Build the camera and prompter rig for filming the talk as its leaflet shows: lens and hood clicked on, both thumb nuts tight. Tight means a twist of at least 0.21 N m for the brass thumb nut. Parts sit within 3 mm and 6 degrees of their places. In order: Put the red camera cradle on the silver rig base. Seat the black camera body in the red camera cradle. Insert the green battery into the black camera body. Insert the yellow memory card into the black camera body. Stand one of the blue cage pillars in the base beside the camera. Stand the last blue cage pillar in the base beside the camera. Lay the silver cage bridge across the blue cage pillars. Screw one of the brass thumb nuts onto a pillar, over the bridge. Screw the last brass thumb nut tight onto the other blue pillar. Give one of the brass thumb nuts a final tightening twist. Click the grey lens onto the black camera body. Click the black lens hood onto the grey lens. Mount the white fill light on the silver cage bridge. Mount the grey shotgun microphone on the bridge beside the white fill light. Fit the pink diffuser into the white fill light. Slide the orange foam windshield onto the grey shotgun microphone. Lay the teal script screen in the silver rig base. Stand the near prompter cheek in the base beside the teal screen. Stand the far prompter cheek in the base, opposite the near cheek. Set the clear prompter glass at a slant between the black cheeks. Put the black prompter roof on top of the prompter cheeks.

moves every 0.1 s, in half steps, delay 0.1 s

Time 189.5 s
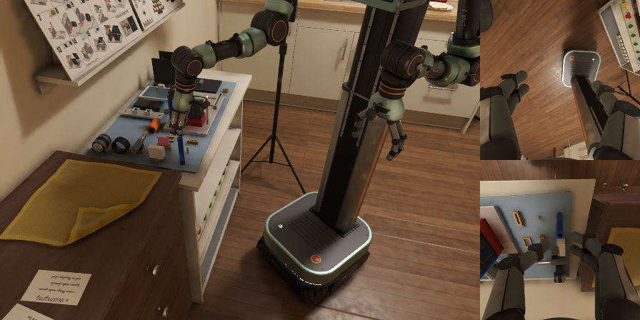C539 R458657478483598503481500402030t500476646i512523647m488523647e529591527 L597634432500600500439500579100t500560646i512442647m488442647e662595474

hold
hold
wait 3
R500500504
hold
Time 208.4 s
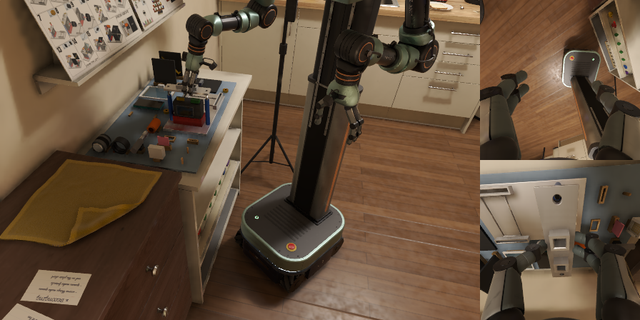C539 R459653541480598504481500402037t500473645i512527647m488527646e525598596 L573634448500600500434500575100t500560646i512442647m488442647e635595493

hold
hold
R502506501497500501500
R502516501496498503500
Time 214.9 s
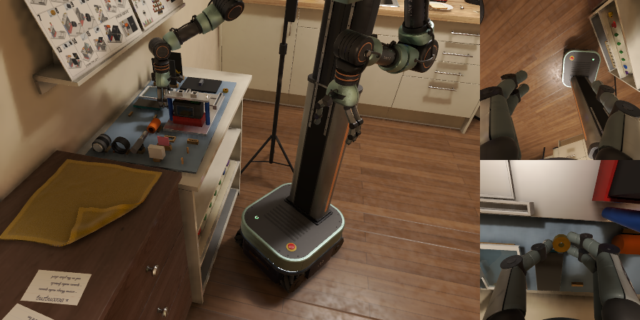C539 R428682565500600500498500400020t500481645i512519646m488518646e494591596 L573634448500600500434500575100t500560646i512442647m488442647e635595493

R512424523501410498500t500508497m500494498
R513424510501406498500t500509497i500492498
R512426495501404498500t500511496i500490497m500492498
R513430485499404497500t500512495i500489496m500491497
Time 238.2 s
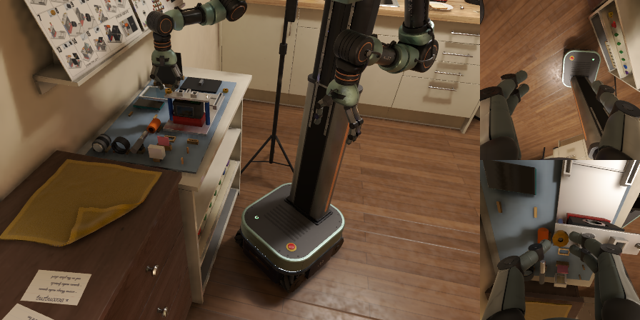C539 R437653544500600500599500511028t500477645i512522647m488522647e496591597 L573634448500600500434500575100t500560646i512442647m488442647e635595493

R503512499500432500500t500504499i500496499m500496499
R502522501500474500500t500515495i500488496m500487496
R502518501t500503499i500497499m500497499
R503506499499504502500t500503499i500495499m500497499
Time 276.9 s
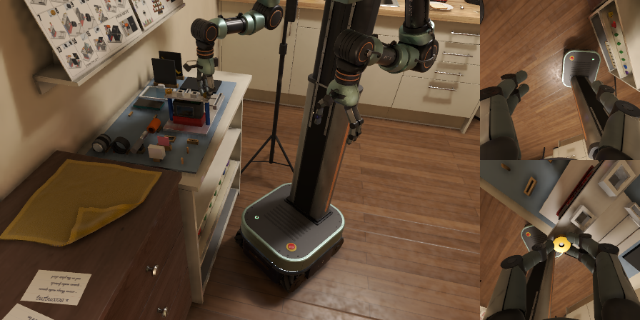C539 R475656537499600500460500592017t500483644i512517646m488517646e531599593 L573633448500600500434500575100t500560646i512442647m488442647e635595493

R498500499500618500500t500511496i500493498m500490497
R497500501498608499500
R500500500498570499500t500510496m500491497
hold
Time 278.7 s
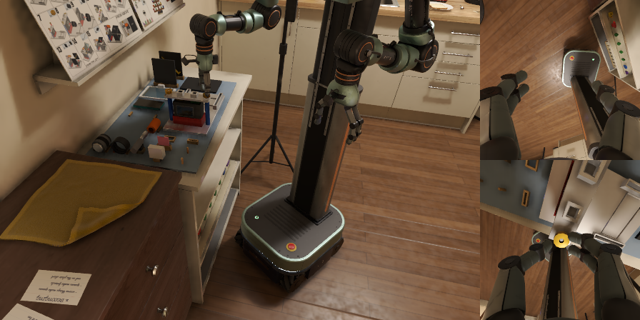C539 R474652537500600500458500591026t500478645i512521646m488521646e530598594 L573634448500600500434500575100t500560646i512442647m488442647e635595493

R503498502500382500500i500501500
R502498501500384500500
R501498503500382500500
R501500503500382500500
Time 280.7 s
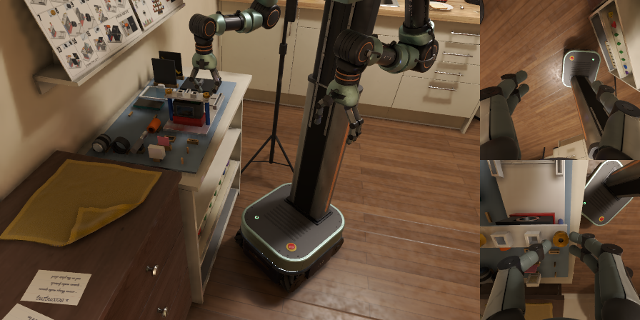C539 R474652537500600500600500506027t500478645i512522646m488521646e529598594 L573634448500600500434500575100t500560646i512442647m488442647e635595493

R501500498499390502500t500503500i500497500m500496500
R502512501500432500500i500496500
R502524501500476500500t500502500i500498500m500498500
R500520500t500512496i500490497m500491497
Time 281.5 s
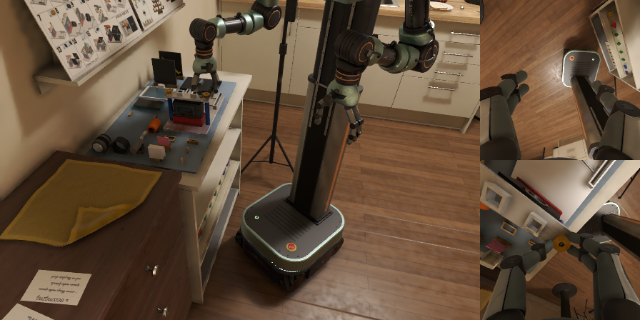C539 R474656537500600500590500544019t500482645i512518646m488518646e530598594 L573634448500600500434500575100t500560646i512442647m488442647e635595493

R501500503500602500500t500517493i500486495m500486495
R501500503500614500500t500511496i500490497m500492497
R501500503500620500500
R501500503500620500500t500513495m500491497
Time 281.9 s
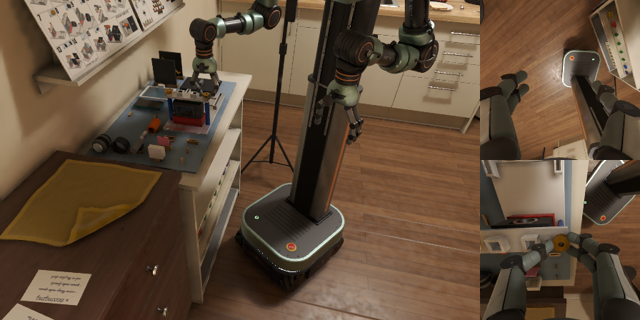C539 R474656537500600500596500471018t500482644i512518646m488516646e530598594 L573634448500600500434500575100t500560646i512442647m488442647e635595493

R503500504500616500500t500514495i500488497m500490497
R503500502500616500500t500515494i500488496m500489496
R503500502500616500500
R504500500500618500500t500514495i500489496m500490497
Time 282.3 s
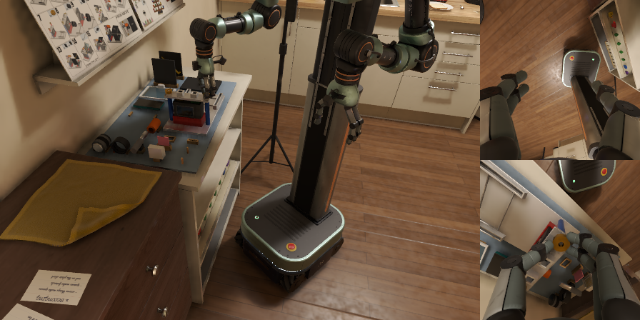C539 R474656538500600500540500408018t500482645i512518646m488516646e530598594 L573634448500600500434500575100t500560646i512442647m488442647e635595493

R504500500500618500500
R504500500500618500500
R505500498500618500500t500513495i500490497m500491497
R504500497500620500500t500512496i500491497m500492497
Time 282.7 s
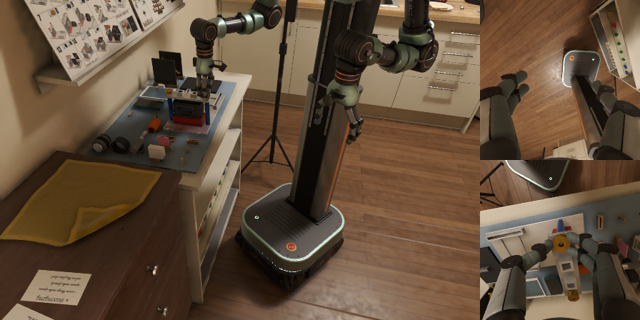C539 R474656538500600500447500415018t500482645i512518646m488516646e530598594 L573633448500600500434500575100t500560646i512442647m488442647e635595493

R504500497500618500500
R504500497499616502500t500511496
R502500497499616502500i500492497
R502500497498618499500m500493497
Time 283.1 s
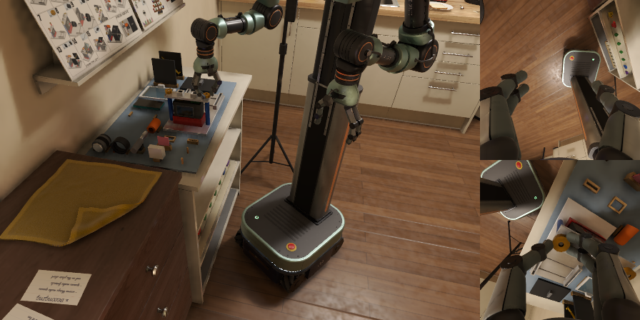C539 R475656538500600500401500486019t500482645i512518646m488517646e531598594 L573633449500600500434500575100t500560646i512442647m488442647e635595493

R502500497498618499500
R500500496500616500500i500491497m500492497
R500500496500616500500t500512496i500490497m500491497
R499500497500616500500t500513495i500489496m500490497
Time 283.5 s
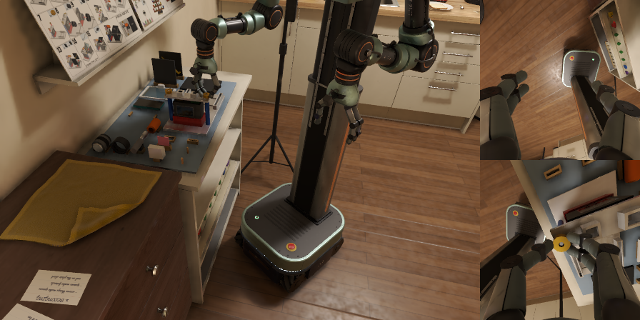C539 R475656537500600500425500566019t500482645i512518646m488517646e531598594 L573633449500600500434500575100t500560646i512442647m488442647e635595493

R497500496500618500500m500489497
R497500498500618500500t500512495m500490497
R498500499500618500500
R498500499500618500500t500511496i500489497
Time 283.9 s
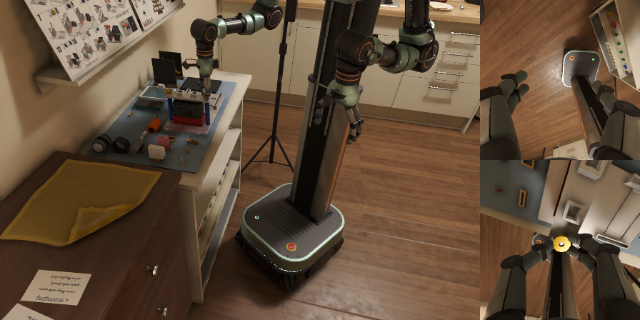C539 R475656537500600500501500600018t500482645i512518646m488517646e530599593 L574634448500600500434500575100t500560646i512442647m488442647e635595493

R498500499500610500500
R498500499500568500500m500491497
hold
R500500500500504500500t500510496
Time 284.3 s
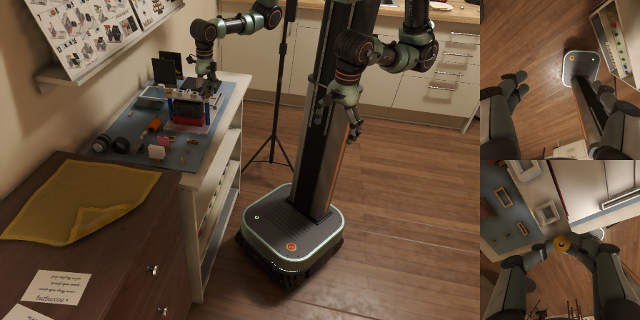C539 R474656537500600500551500586018t500482645i512519646m488517646e530599593 L573633448500600500434500575100t500560646i512442647m488442647e635595493

Ri500490497
Rm500492498
Rt500507497i500493497m500494498
Rt500502499i500497499m500498499
R500498500t500499500i500501500m500501500
R500496500t500498500i500502500m500502500
R500494500500496500500t500498500i500502500m500502500
R502484501500476500500
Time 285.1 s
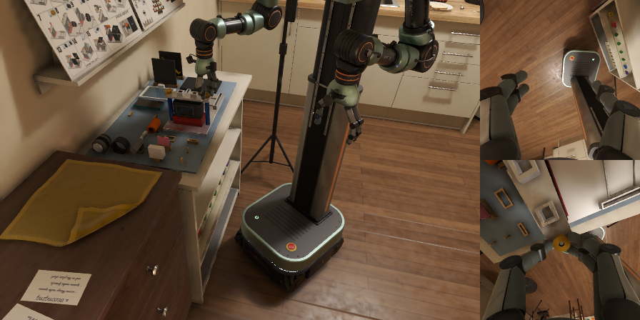C539 R474656537500600500552500586022t500480645i512520646m488519646e530599593 L573634448500600500434500575100t500560646i512442647m488442647e635595493

R502476501499450502500
R503482502500420500500m500501500
R504494500500398500500t500499500
R503500499500388500500m500501500
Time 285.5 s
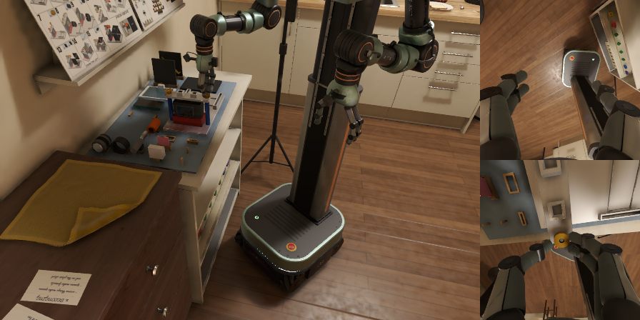C539 R474653537500600500518500598024t500479645i512521646m488520646e530598594 L573634448500600500434500575100t500560646i512442647m488442647e635595493

R502500501500382500500t500498501m500501500
R503498502500382500500
R503498504500380500500
R503500504500384500500
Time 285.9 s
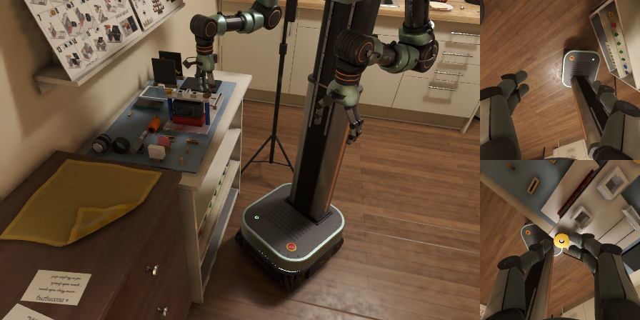C539 R475653537500600500430500572027t500477646i512521646m488521646e530598594 L573634448500600500434500575100t500560646i512442647m488442647e635595493

R503500504500382500500
R501498503500384500500
R501498503499382502500
R501498503500386500500
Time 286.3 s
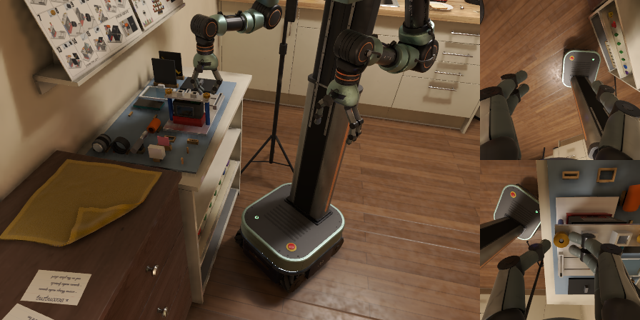C539 R475653538500600500400500503027t500477646i512521646m488521646e530598594 L573634448500600500434500575100t500560646i512442647m488442647e635595493

R501500503500384500500
R499500502500382500500
R499500502500382500500
R499498502500382500500
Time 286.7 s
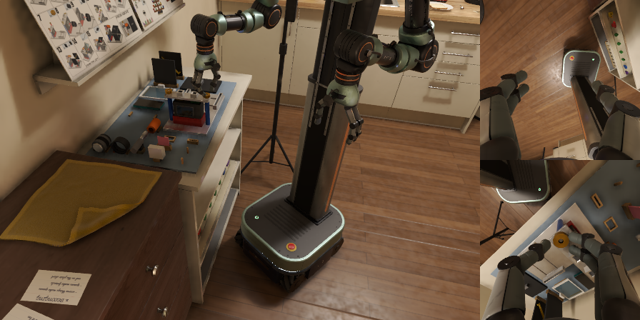C539 R475653538500600500432500427027t500477646i512521646m488521646e530598595 L573634448500600500434500575100t500560646i512442647m488442647e635595493

R499498502500384500500
R498498499500384500500
R498498499500384500500
R500498500500380500500
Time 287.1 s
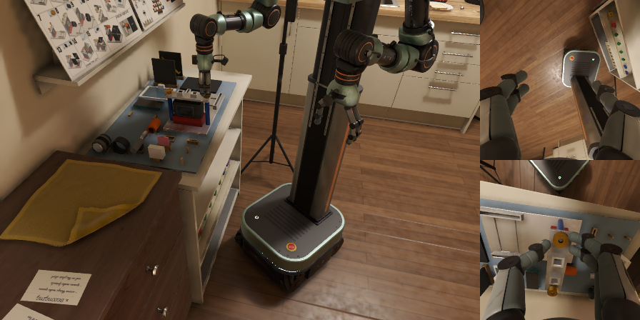C539 R474653538500600500511500401027t500477646i512521646m488521646e529598595 L573634448500600500434500575100t500560646i512442647m488442647e635595493

R500500500499382502500
R498500499499386502500
R500498500500384500500
R501498498502384501500
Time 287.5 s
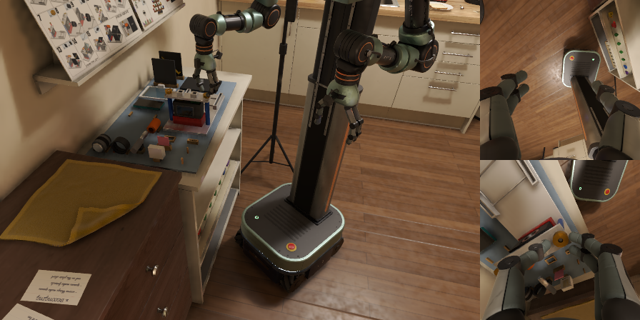C539 R474653538500600500589500454027t500477646i512521646m488521646e529598595 L573634448500600500434500575100t500560646i512442647m488442647e635595493

R501498498500382500500
R501498498500382500500
R501502498500390500500t500505500i500496500m500496500
R503514499500432500500t500505498i500497499m500497499
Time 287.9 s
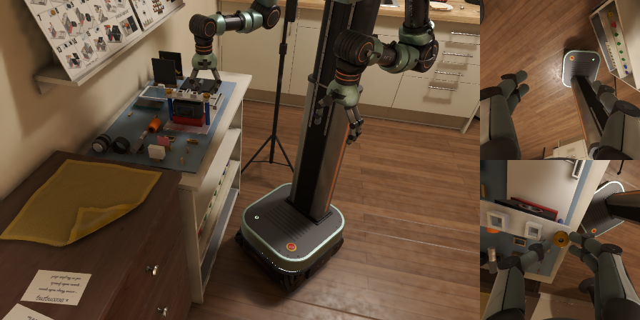C539 R474653537500600500593500537027t500477646i512521646m488521646e529598594 L573634448500600500434500575100t500560646i512442647m488442647e635595493

R502524501499474502500t500516494i500489496m500489496
R502518501t500503499i500498500m500498500
R502506501500504500500t500502500i500497500m500498500
R502506501501524498500t500503500m500497500
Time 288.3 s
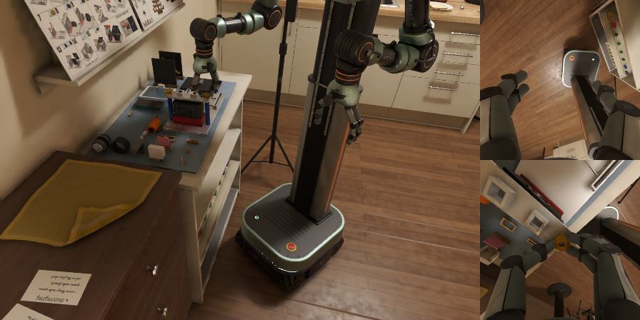C539 R474656537499600500583501555017t500483644i512518645m488517645e530598594 L574633448500600500434500575100t500560646i512442647m488442647e635595493

R500506500500550500500t500505499i500495499
R500502500500582500500t500507498m500496499
R502500501500606500500t500507498i500494499m500495499
R502502501500616500500t500508497i500493498
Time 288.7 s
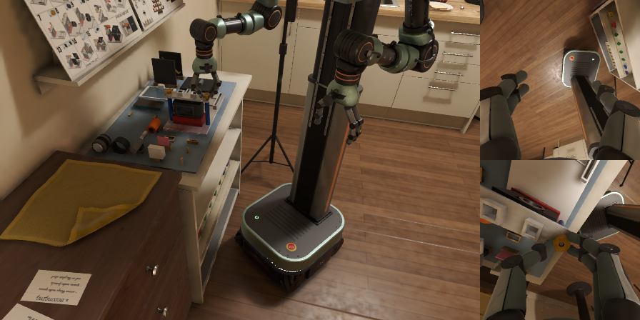C539 R474656537500600500597500524018t500483645i512518646m488517646e530599593 L573634448500600500434500575100t500560646i512442647m488442647e635595493

R502502501500620500500t500509497m500494498
R502502501498618499500t500510496i500492497
R503502502498618499500t500511496m500493498
R503500502500620500500t500512496
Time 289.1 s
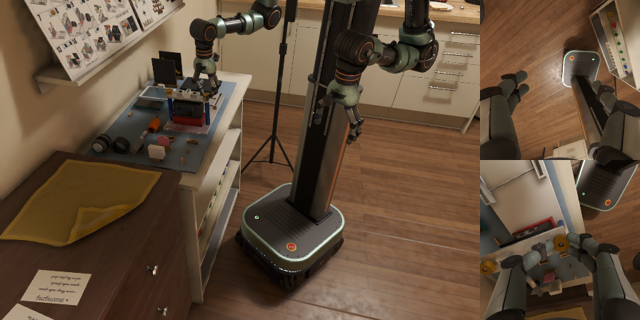C539 R474656538500600500582500443018t500482645i512518646m488517646e530598594 L573633448500600500434500575100t500560646i512442647m488442647e635595493

R504500500500620500500t500512495i500492497
R504502500500620500500
R504500500500618500500t500511496i500492498
R504500497500618500500
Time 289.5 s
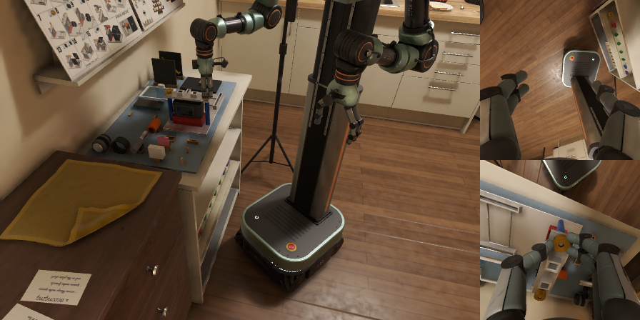C539 R474656538500600500509500400017t500483644i512517645m488517646e530598595 L573633448500600500434500575100t500560646i512442647m488442647e635595493

R504502497500620500500
R504502497500618500500
R504500497500618500500i500493498
R504500497498620499500t500510496m500494498
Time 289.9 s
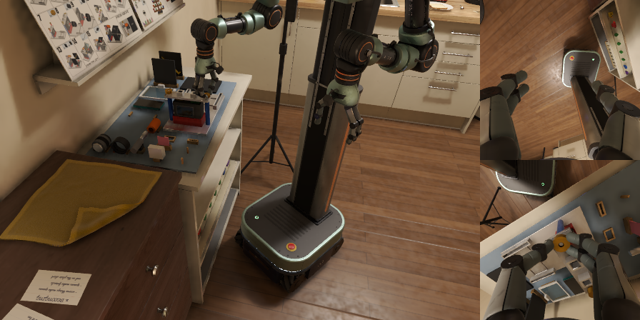C539 R475656538500600500430500428017t500483645i512517646m488517646e531598594 L573633449500600500434500575100t500560646i512442647m488442647e635595493

R502502497498616499500
R502502497500616500500t500509497i500493498
R502500497500616500500i500494498
R500502496500620500500m500494498
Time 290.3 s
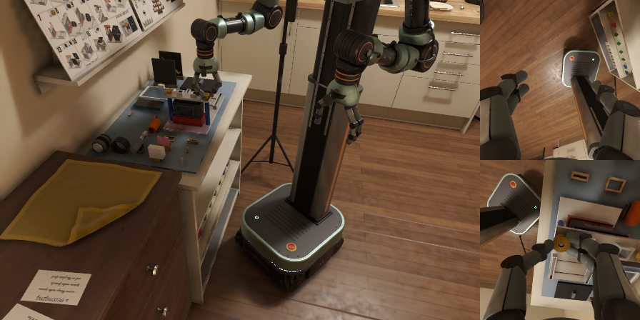C539 R475656538500600500400500507017t500483645i512518646m488517646e531598594 L573633449500600500434500575100t500560646i512442647m488442647e635595493

R499502497500618500500i500493498
R499500497500618500500
R499500497500618500500
R498502499500616500500
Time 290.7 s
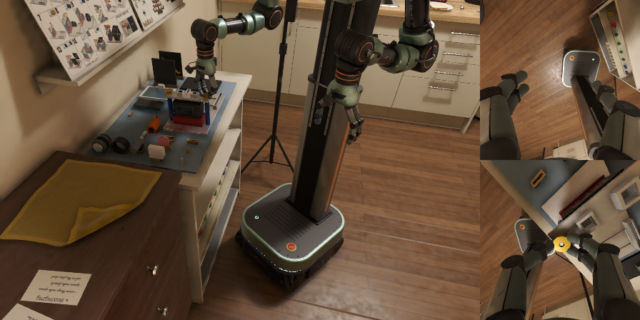C539 R475656537500600500441500581018t500483645i512518646m488517646e531599593 L574633448500600500434500575100t500560646i512442647m488442647e635595493

R498502499500618500500
R498502499500618500500
R500502500500610500500
R500500500500570500500
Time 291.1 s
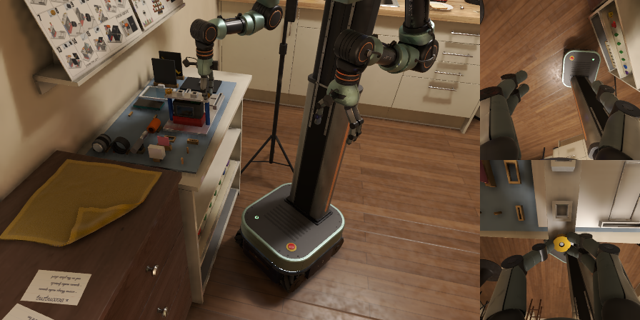C539 R474656537500600500532500595017t500483645i512518646m488517646e530599593 L573633448500600500434500575100t500560646i512442647m488442647e635595493

R500500500500528500500
hold
hold
Rt500507498i500494499m500495499
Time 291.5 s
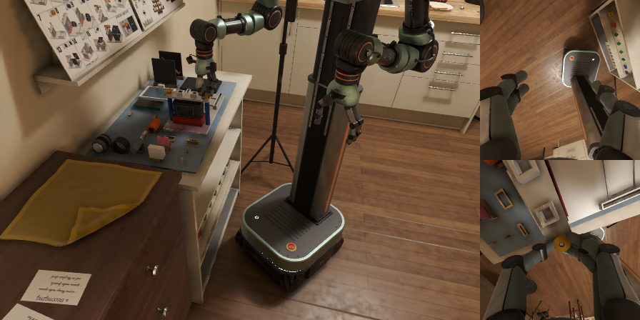C539 R474656537500600500552500586018t500483645i512518646m488517646e530599593 L573634448500600500434500575100t500560646i512442647m488442647e635595493

R502498501t500502499i500498499m500498499
Rt500499500i500501500m500501500
R502494501500496500500t500498500i500502500m500502500
R503484499500476500500t500498500i500502500m500503500
R503476499500452500500m500502500
R502482501500422500500t500499500i500501500
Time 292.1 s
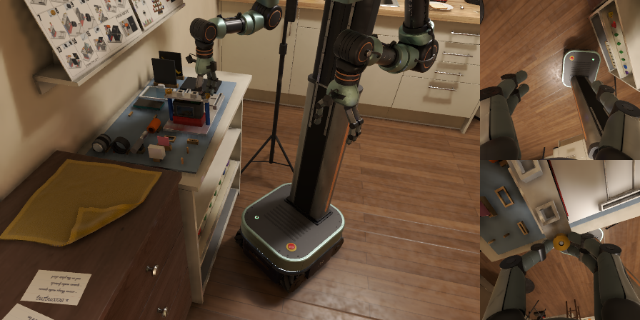C539 R474654537500600500541500591023t500480645i512520646m488520646e530599593 L573634448500600500434500575100t500560646i512442647m488442647e635595493

R502494501500398500500t500498500m500501500
R502498501500384500500
R502500501500382500500t500498500
R503500502500384500500m500501500
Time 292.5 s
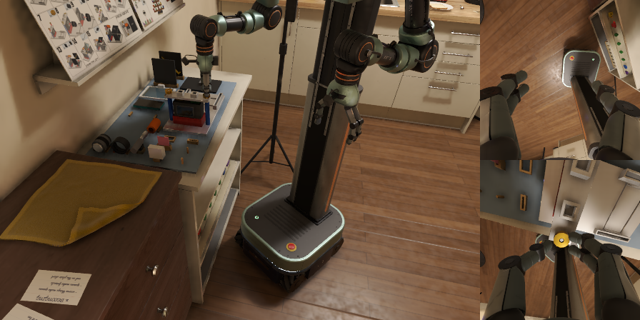C539 R474653537500600500478500597025t500479645i512521646m488521646e530599593 L573633448500600500434500575100t500560646i512442647m488442647e635595493

R503500502500384500500
R503498502500384500500
R501498503500384500500
R501498503500386500500
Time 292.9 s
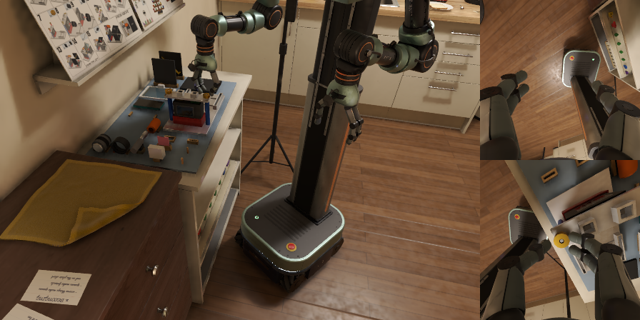C539 R475653537500600500412500547027t500478645i512521646m488521646e531598594 L573634448500600500434500575100t500560646i512442647m488442647e635595493

R501500503500384500500
R501500503500382500500
R501500503500384500500
R501498503500384500500
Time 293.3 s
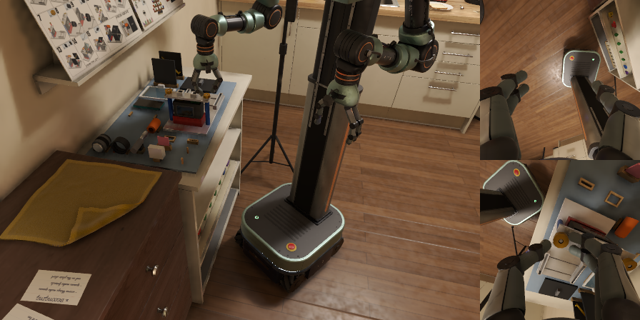C539 R475653538500600500407500464027t500478645i512521646m488522646e530598594 L573634448500600500434500575100t500560646i512442647m488442647e635595493

R499498502500382500500
R499498502500384500500
R497500501500384500500
R497500501500384500500
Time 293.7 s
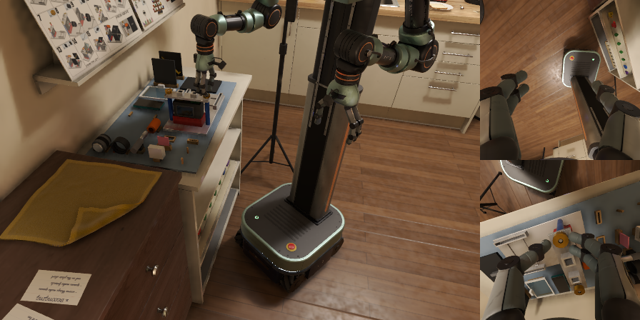C539 R475653538500600500465500406027t500478645i512521646m488522646e530598595 L573634448500600500434500575100t500560646i512442647m488442647e635595493

R500498500500384500500
R500498500500384500500
R500498500500382500500
R498498499502382501500
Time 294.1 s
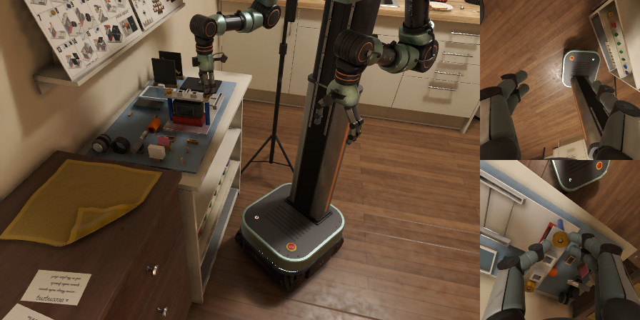C539 R474653538500600500548500412027t500478645i512521646m488522646e529598595 L573634448500600500434500575100t500560646i512442647m488442647e635595493

R499498497500392500500
R501500498500432500500
R502500501499474502500
R502498501
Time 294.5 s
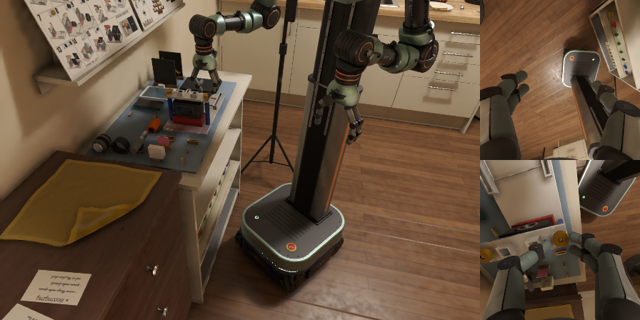C539 R474653537500600500594500466027t500478645i512521646m488522646e529598594 L573634448500600500434500575100t500560646i512442647m488442647e635595493

R502498501500500500500
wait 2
R500498500
hold
R500500500t500503500i500497500m500497500
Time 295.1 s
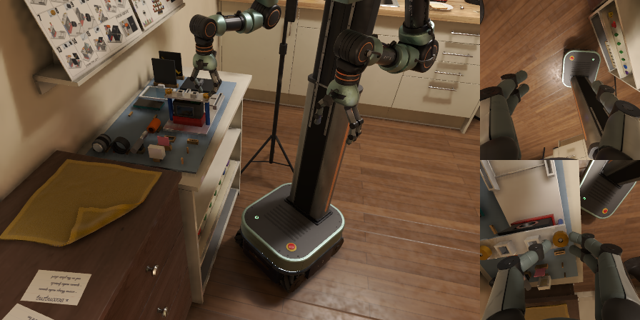C539 R474653537500600500595500468027t500478645i512521646m488522646e529598594 L573634448500600500434500575100t500560646i512442647m488442647e635595493

R500514500t500504500i500496500m500496500
R498526499
R498518499t500504500i500496500m500496500
R498506499500504500500t500499500i500501500m500496500
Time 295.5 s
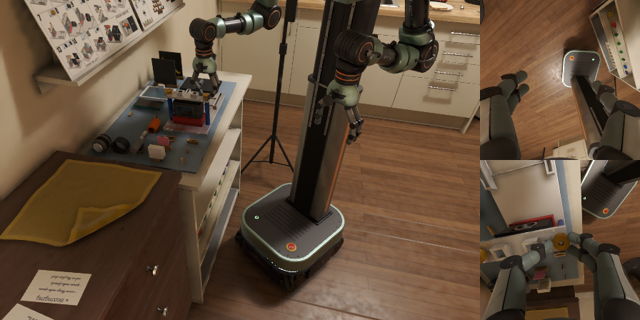C539 R474657537500600500595500468021t500481645i512519647m488518646e530598594 L573634448500600500434500575100t500560646i512442647m488442647e635595493

R500500500500522500500t500505498i500495498m500496499
R499500502500544500500t500518492i500484494m500487495
R499500502499572502500t500530484i500475489m500479490
R499500502499594502500t500531482i500472488m500477489
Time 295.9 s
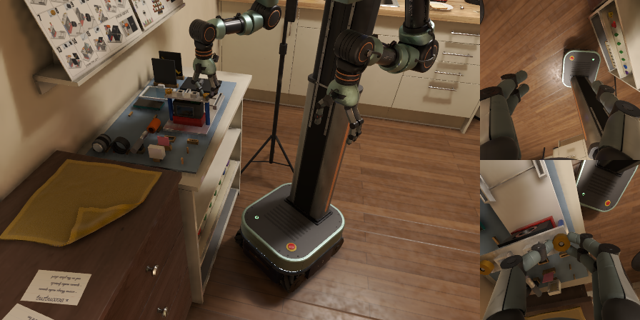C539 R473657538500600500585500447017t500483644i512518646m488515646e529599594 L573634448500600500434500575100t500560646i512442647m488442647e635595493

R499498502500602500500t500531482i500472487m500477489
R502498501500606500500t500530483
R502498501500608500500
R502498501500606500500
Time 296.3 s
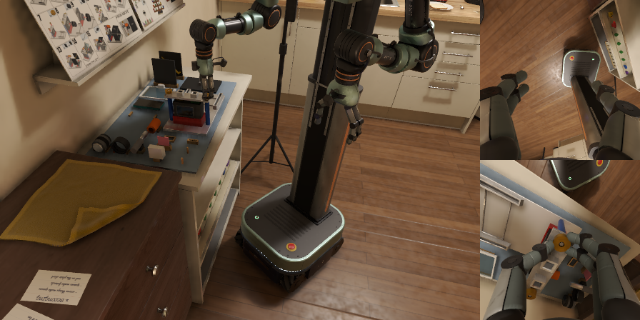C539 R474657538500600500525500403015t500484644i512518646m488514645e530598594 L573633449500600500434500575100t500560646i512442647m488442647e635595493

R502498501500606500500
R502498501500606500500
R501498498500604500500
R501498498502604501500
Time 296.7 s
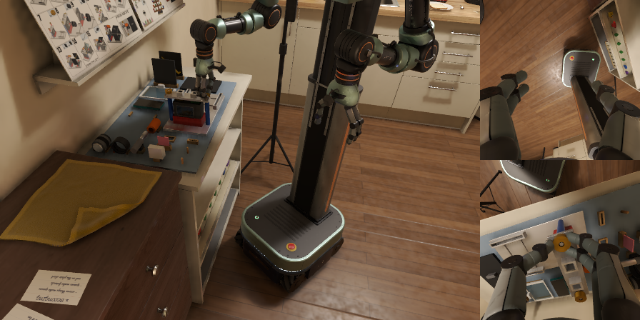C539 R474657538500600500449500414015t500484644i512518646m488514645e530598595 L574633448500600500434500575100t500560646i512442647m488442647e635595493

R501498498502604501500
R501498498500608500500
R501498498499608502500
R501498498500598500500
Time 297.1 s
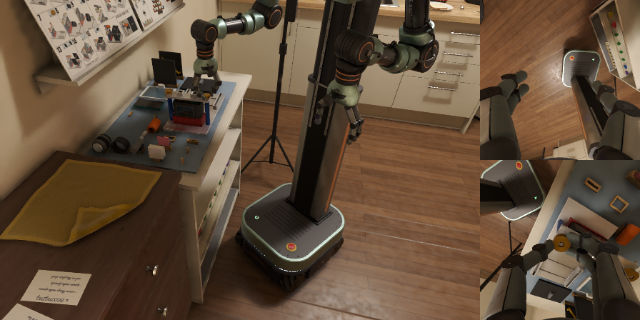C539 R475657538500600500403500474015t500484644i512517646m488514645e530598594 L574634448500600500434500575100t500560646i512442647m488442647e635595493

R501498498500564500500
hold
hold
hold
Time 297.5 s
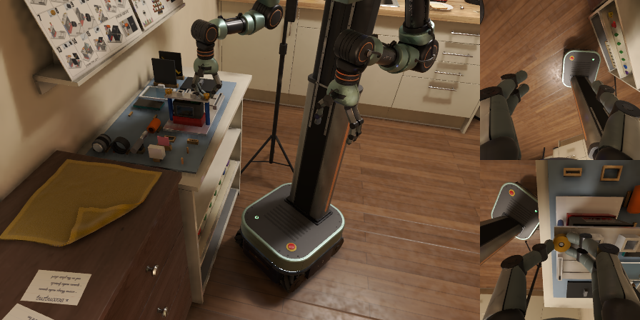C539 R475657538500600500401500512015t500484644i512517646m488514645e531598594 L573633448500600500434500575100t500560646i512442647m488442647e635595493

R498498499500516500500
R498498499500534500500
R498498499500552500500
R499498497500562500500
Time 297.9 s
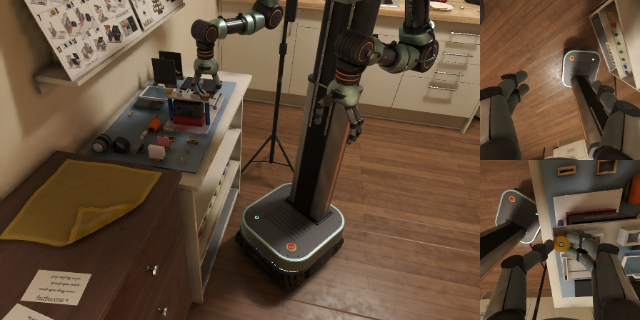C539 R475657538500600500404500528015t500484644i512517646m488514645e531598594 L574633448500600500434500575100t500560646i512442647m488442647e635595493

R500498500500542500500
R500498500500516500500
hold
hold
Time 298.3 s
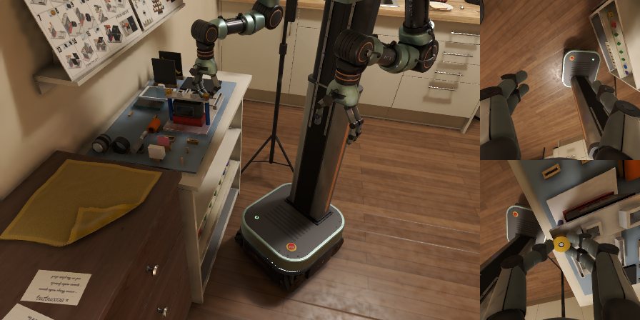C539 R475657538500600500414500551015t500484644i512517646m488515645e531598594 L573634448500600500434500575100t500560646i512442647m488442647e635595493

R500498500500512500500
R500498500500526500500
R500498500500540500500
R500498500500546500500
